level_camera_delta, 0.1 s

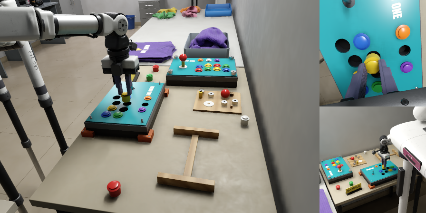R -146 377 726, 0 100 -1, 98 0 -21, 22. Base. Camera 480, -4 52 85, 100 7 0

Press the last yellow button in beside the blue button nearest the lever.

R501508500500500500478 B500500500
